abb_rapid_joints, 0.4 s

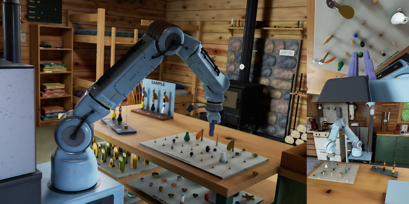R joints 32 37 27 94 -37 64 33, 581 -136 87, 0 0 -100, -75 -66 1, 12. Torso joints 465. Base. Camera -427 -871 432, 67 72 -19, 74 -67 6
MoveAbsJ [32.5,37.0,27.1,93.7,-37.2,63.6,33.0], vmax, fine, tool0;
g_MoveTo 12.2;
Set_torso [465.3];
Set_base [0.0,0.0,0.0];

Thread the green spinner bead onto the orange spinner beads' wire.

MoveAbsJ [24.0,31.0,30.8,99.7,-36.3,64.3,35.5], vmax, fine, tool0;
g_MoveTo 9.4;
Set_base [0.0,0.2,0.0];
